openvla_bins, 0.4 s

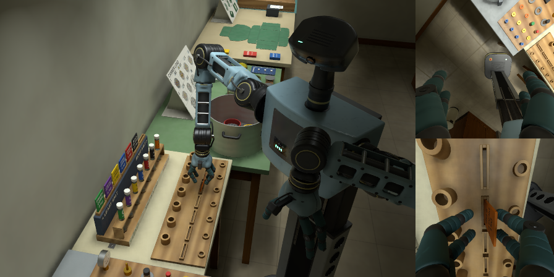R -26 167 1660, -3 81 59, 98 13 -13, 32, tips 19 -25 131, 19 23 131, -19 25 131, -19 -23 131. L 188 199 860, -2 81 59, -59 -48 64, 112, tips 19 66 131, 19 -66 131, -19 -66 131, -19 66 131. Base. Camera 1189, 2 -81 -59

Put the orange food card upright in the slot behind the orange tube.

128 128 128 128 128 128 37 128 134 128 128 122 128 128 123 128 128 135 128 128 128 128 128 128 128 255 128 128 128 128 128 128 128 128 128 128 128 128 128 128 128
